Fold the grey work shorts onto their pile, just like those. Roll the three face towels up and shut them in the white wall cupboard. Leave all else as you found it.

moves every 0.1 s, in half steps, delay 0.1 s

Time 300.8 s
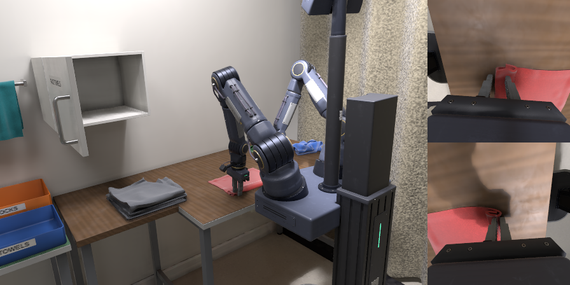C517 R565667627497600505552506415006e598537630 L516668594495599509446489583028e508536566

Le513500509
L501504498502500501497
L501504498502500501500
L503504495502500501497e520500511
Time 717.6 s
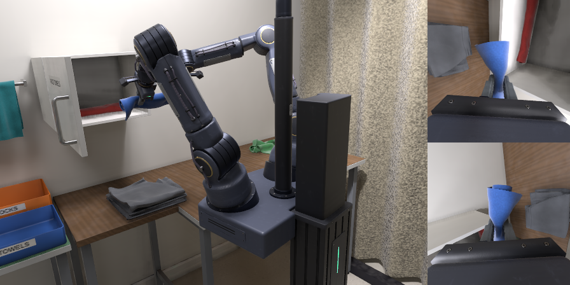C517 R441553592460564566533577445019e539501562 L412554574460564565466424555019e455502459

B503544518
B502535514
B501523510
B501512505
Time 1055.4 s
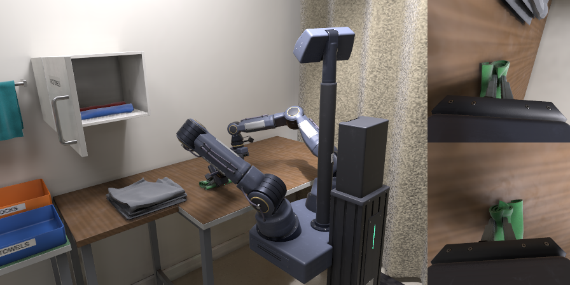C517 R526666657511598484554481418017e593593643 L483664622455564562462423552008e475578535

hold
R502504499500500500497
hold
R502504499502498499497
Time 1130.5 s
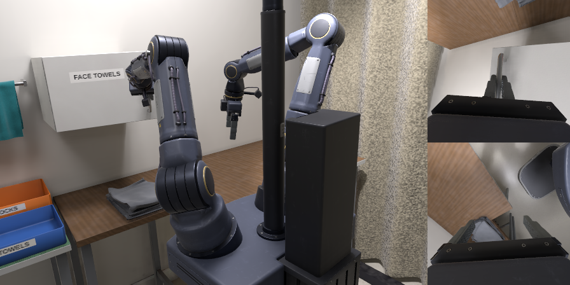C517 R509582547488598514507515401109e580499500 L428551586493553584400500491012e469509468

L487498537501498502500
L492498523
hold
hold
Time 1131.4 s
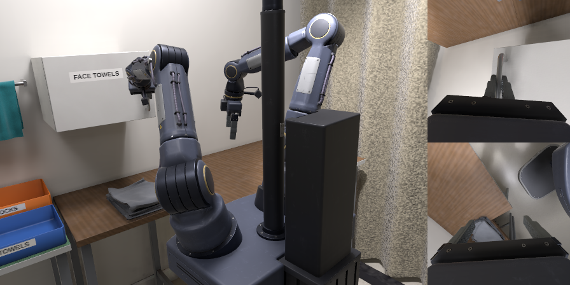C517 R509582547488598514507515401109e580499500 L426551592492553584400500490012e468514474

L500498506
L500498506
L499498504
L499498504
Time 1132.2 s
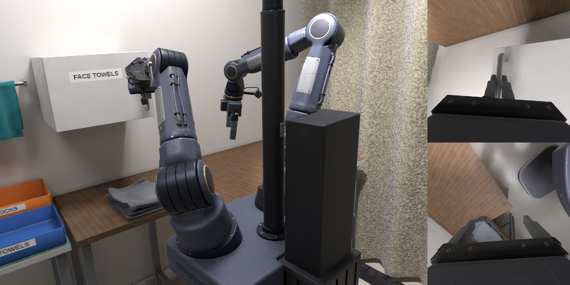C517 R509582547488598514507515401109e580499500 L425551596491553584401500490012e467516477

L499498504
L499498504
L499498504
L497498505
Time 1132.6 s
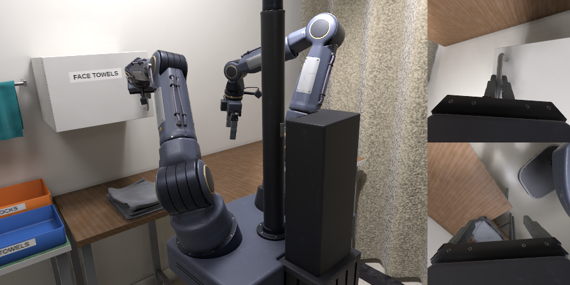C517 R509582547488598514507515401109e580499500 L424551597492553584401500490012e466518478

L497498505
L499498504
L499498504
L499498504
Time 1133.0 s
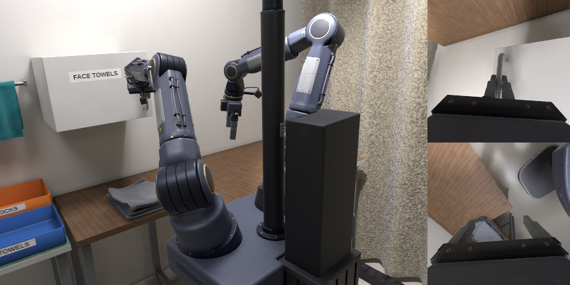C517 R509582547488598514507515401109e580499500 L423551599491553584401500490012e465519480

L499498504
L499498502
L499498504
L497498505
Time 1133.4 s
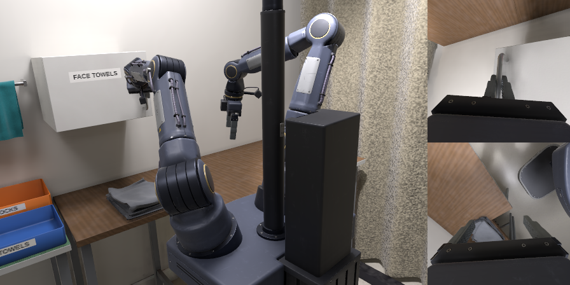C517 R509582546488598514507515401109e580499500 L422551600492553584401500490012e465521481

L501498498500500500500
hold
hold
hold
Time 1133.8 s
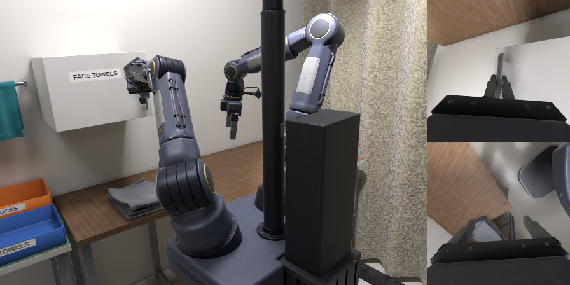C517 R509582547488598514507515401109e580499500 L422551600492553584401500490012e464521481

hold
hold
L501498498501498502515
hold
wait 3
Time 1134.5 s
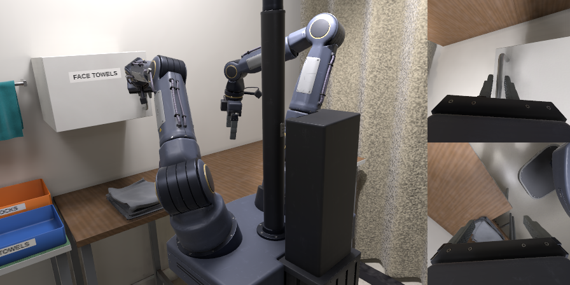C517 R510582547488598514507515401109e580499500 L423551600491553584401500489027e465521481

hold
L499498496
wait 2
L501498489
L501498481
L504496470
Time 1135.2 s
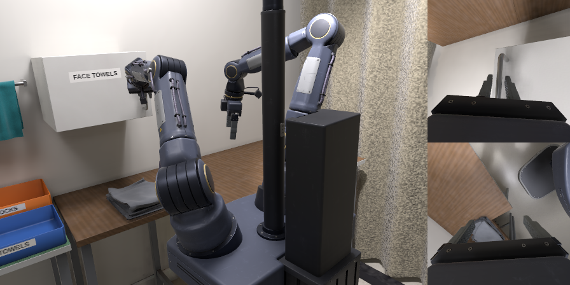C517 R510582547488598514507515401109e580499500 L423551599490553584401500489027e466519480

L504496462
L504494453
L506496445500500500540
L506496432500500500540
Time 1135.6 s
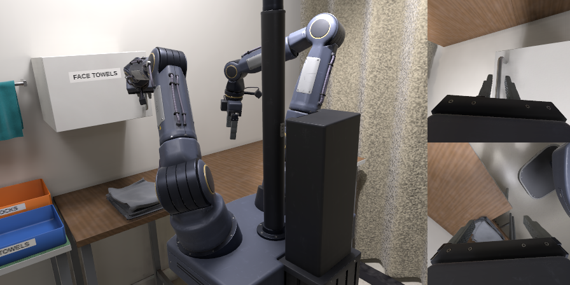C517 R510582547488598514507515401109e580499500 L424551591490553584401500489027e467512471

L508494423500500500540
L509494419500500500540
L510494416498502501540
L509496417498502501540e503468429
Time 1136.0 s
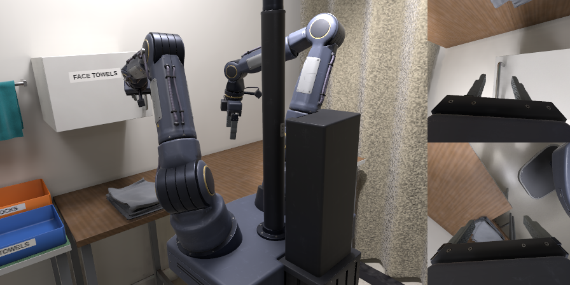C517 R510582547488598514507514401109e580499500 L425550576490552585401500489067e466503456

L507494419500500500540
L509496425499500498533
L508494429
L505496443
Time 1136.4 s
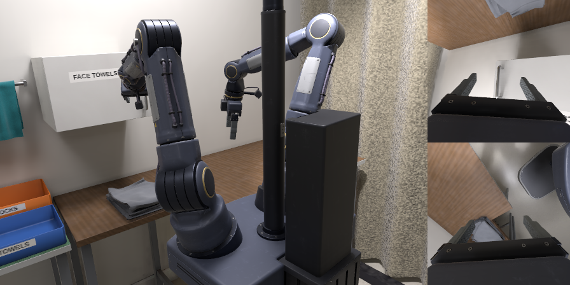C517 R510582547488598514507515401109e580499500 L427549560491553585401500490110e466498441

L504498455
L503498474
hold
hold
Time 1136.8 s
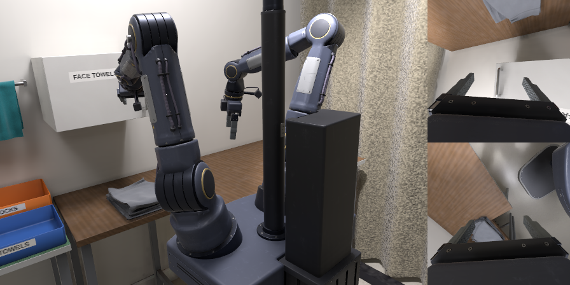C517 R509582547488598514507515401109e580499500 L428549553491553584401500490110e466496435

hold
hold
hold
hold
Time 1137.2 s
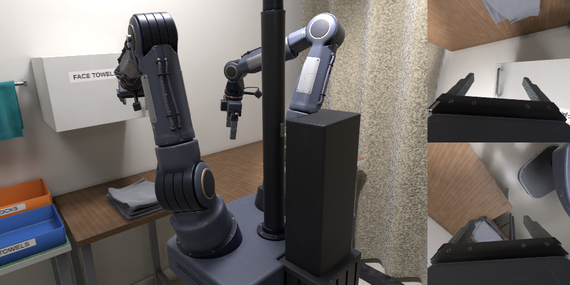C517 R509582547488598514507515401109e580499500 L428549553491553584401500490110e466496435

hold
hold
hold
hold
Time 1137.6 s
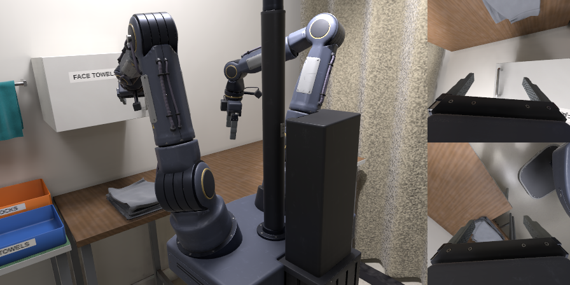C517 R509582547488598514507515401109e580499500 L428549553491553584401500490110e466496435

hold
hold
hold
hold
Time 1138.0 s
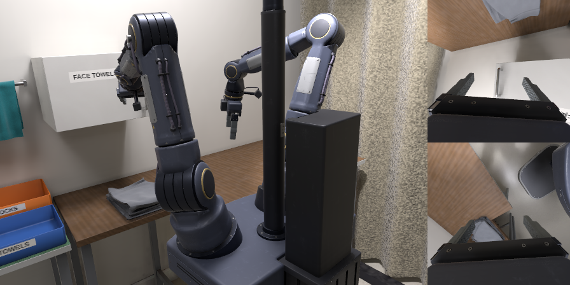C517 R509582547488598514507515401109e580499500 L428549553491553584401500490110e466496435

done
